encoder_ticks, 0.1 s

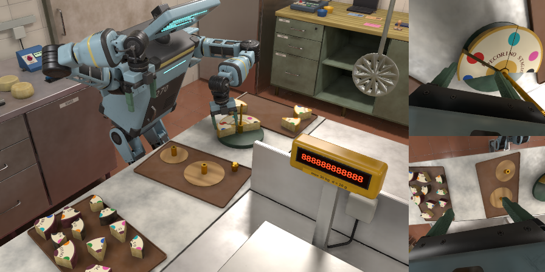R joints 34 123 14 110 131 -102 25, 319 -424 364, 0 0 -100, 0 100 0, 110. L joints 116 13 -98 108 85 -89 44, 413 15 72, 12 11 -99, 77 62 16, 87. Torso joints 444. Base. Camera 1150 -1347 1003, -45 71 -54, 85 53 -1
2439,3446,2213,3296,3534,889,2329,110,3372,2197,929,3278,3016,1041,2552,87,444,0,0,2048

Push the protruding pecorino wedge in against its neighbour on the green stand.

2439,3446,2213,3296,3534,889,2329,110,3371,2204,928,3273,3012,1042,2540,81,444,0,0,2048
